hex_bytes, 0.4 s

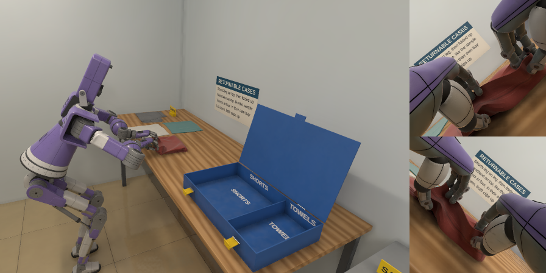R -298 751 1612, 55 75 36, 52 -65 56, 0, tips 16 46 122, 21 59 126, 4 56 124, -13 52 121. L -324 745 1711, 62 75 25, -74 66 -12, 35, tips 15 -22 124, 21 -72 125, 4 -72 125, -13 -72 122. Base. Camera 789, 2 37 93, 100 -6 0

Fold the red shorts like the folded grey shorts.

8447437947627C27E2FFF8008008008008008008008008008008008008619B86708008008009E0800800800800800800800800800800800800800800800
